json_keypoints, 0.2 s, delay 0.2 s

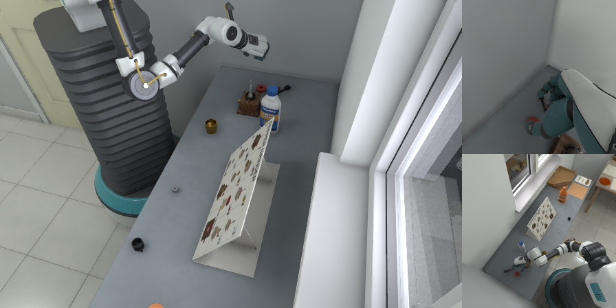R 461 -294 181, 30 43 -85, 87 -48 6, 31, tips 15 15 125, 15 78 125, 6 44 74, -10 40 66, -22 39 59. Base. Camera -179 -1203 873, 33 57 -75, 86 -52 -2
{"arm": {"points": [425.8, -345.6, 283.9, 439.0, -282.0, 179.8, 483.4, -306.6, 182.9], "thumb": [15.0, 15.1, 124.7], "index": [15.3, 78.2, 125.2], "middle": [6.3, 43.6, 74.2], "ring": [-9.9, 39.9, 66.1], "little": [-21.5, 38.8, 59.4]}, "base": [0.0, 0.0, 0.000]}

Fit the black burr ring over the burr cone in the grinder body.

{"arm": {"points": [426.0, -345.3, 274.5, 439.4, -281.7, 170.4, 483.8, -306.4, 173.6], "thumb": [15.2, 14.2, 124.0], "middle": [6.3, 44.0, 73.4], "little": [-20.9, 38.9, 58.9]}, "base": [0.1, 0.0, 0.000]}
